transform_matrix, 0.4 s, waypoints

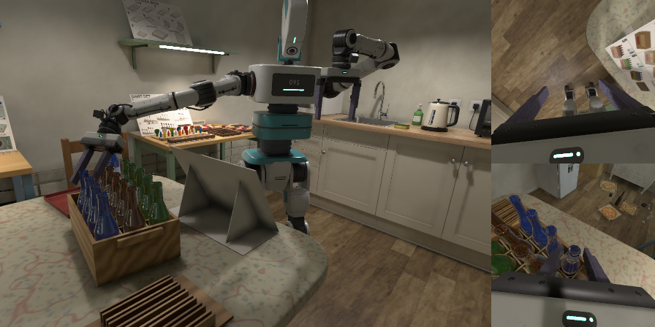R 440 -804 931, 61 -36 -71, -51 -86 0, 52. L 439 37 1129, 0 0 -100, 0 -100 0, 128. Base. Camera 1362 -559 1250, -92 27 -28, 27 96 4
right matrix: 0.608 -0.507 0.611 0.440 -0.359 -0.862 -0.357 -0.804 0.708 -0.002 -0.706 0.931; gripper: 0.052
left matrix: 1.000 0.002 0.000 0.439 0.002 -1.000 -0.001 0.037 0.000 0.001 -1.000 1.129; gripper: 0.128
base: 0.000 0.000 0.000

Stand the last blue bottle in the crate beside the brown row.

right matrix: 0.609 -0.506 0.610 0.428 -0.360 -0.862 -0.356 -0.804 0.707 -0.002 -0.708 0.977
left matrix: 1.000 0.002 0.001 0.439 0.002 -1.000 -0.001 0.037 0.001 0.001 -1.000 1.129
base: 0.001 0.000 0.000
